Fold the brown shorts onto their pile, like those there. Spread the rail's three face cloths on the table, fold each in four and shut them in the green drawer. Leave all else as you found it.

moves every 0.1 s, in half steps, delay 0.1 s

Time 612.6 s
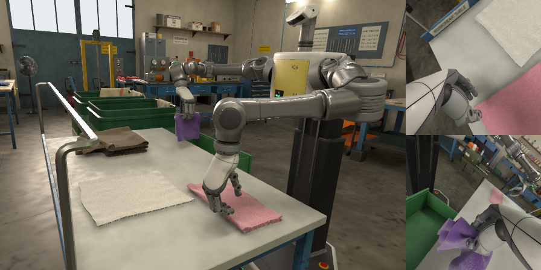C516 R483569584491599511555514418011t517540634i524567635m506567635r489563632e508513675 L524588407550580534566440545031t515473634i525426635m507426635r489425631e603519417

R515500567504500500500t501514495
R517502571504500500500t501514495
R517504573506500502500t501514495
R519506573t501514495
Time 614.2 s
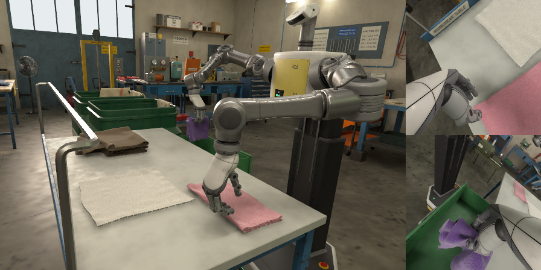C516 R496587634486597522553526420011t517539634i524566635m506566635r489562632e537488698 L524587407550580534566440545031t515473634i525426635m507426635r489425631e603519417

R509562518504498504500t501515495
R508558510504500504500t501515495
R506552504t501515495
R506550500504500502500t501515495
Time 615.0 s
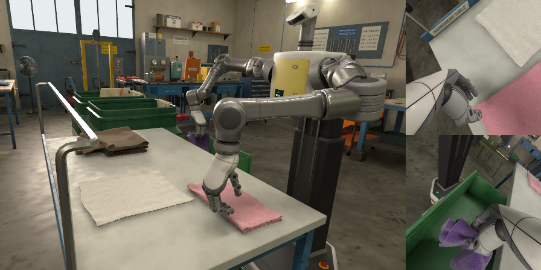C516 R498610637483595526553531421011t517539634i524566635m506566635r489562632e534504698 L524587407550580534566440545031t515473634i525426635m507426635r489425631e603519417

R504540498504500502500t501516495
R504536498t501516495
R504536498502500502500t501516495m500496499
R504532496t501516495
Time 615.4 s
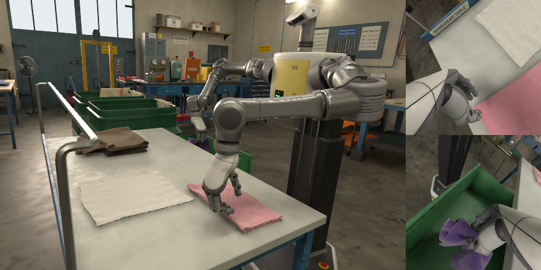C516 R498617636482595527552533421011t517539634i524566635m506566635r489562632e533509698 L524587407550580534566440545031t515473634i525426635m507426635r489425631e603520417

R504530496502500502500t502516494i499490497
R504520496t502516494
Rt502516494r500498499
Rt502516494
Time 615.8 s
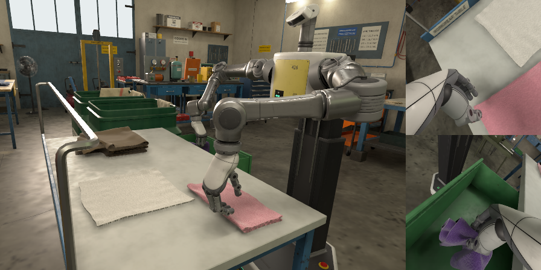C516 R498623636482594528552534422010t517539634i524565635m506566635r489562632e532515697 L524587407550580534566440545031t515473634i525426635m507426635r489425631e603520417

R502498500500498502500t502516494
Rt502516494
Rt502516494
Rt502517495
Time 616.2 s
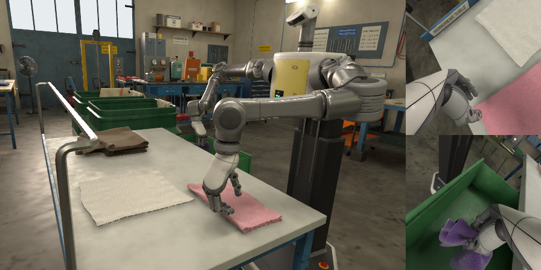C516 R498623636481594528553534422010t517539634i524565635m506566635r489561631e532515697 L524587407550580534566440545031t515473634i525426635m507426635r489425631e603520417

Rt502517495
Rt502517495
Rt502517494
Rt502517494m500496499
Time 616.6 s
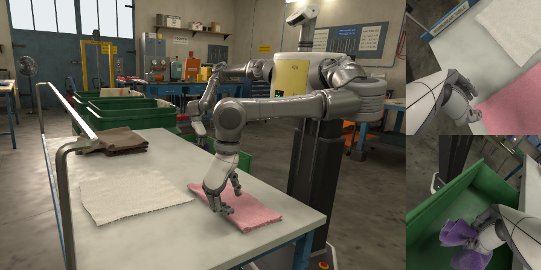C516 R498623636481594528552534422010t517539635i524565635m506566635r489561631e532515697 L524587407550580534566440545031t515473634i525426635m507426635r489425631e603520417

Rt502517494
R502498498t502517494
Rt502517494
Rt502517494i499490497
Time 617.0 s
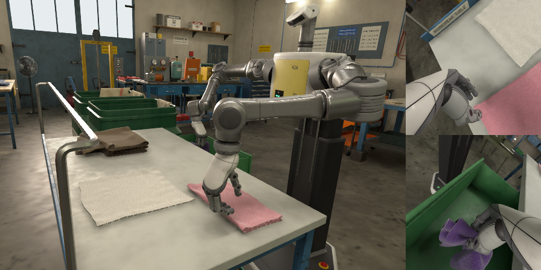C516 R498623635481594528552534422010t517539635i524565635m506566635r489561631e532515697 L524587407550580534566440545031t515473634i525426635m507426635r489425631e603520417

Rt502517494
Rt502517494
Rt502517494
Rt502517494
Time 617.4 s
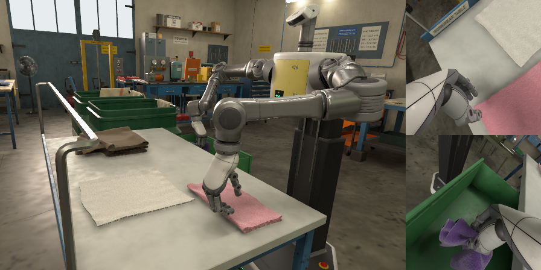C516 R498623635481594528552534422010t517539635i524565635m506566635r489561631e532515697 L524587407550580534566440545031t515473634i525426635m507426635r489425631e603520417

Rt502517494
Rt502517494
Rt502517494
Rt502517494
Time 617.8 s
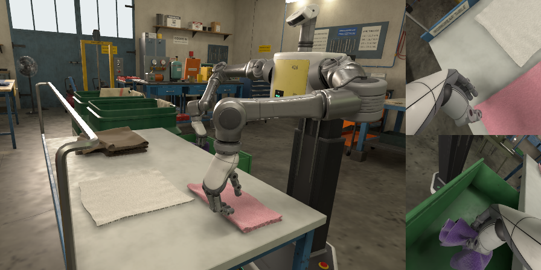C516 R498623635481594528552534422010t517539635i524565635m506566635r489561631e532515697 L524587407550580534566440545031t515473634i525426635m507426635r489425631e603520417

Rt502517494
Rt502517494
Rt502517494
Rt502517494
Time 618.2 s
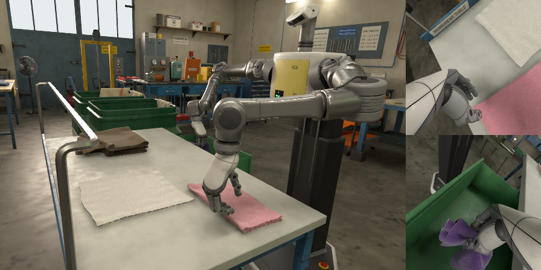C516 R498623635481594528552534422010t517539635i524565635m506566635r489561631e532515697 L524587407550580534566440545031t515473634i525426635m507426635r489425631e603520417

R504502498t502517494
R506506494502500502500t502517494
R508510492504502502500t502517494
R510512488504502502500t502517494
